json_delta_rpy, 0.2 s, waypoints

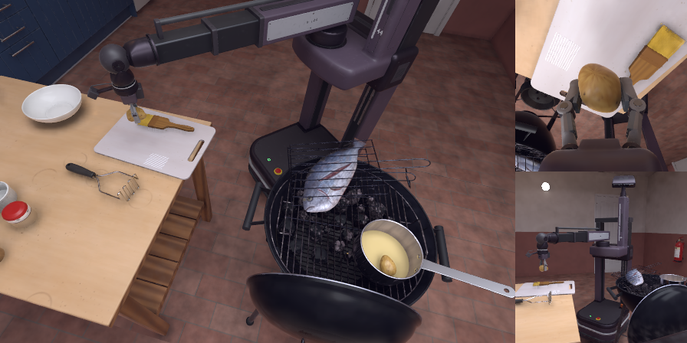R 807 -4 221, 1 0 -100, -21 -98 0, 37. Camera 848 751 849, -34 -48 -81, -86 51 6

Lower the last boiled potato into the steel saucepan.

{"arm": {"position": {"x": -29.5, "y": 45.3, "z": -0.1}, "rotation": {"roll": 0.0, "pitch": 0.0, "yaw": 4.5}, "grip": 0.51}}
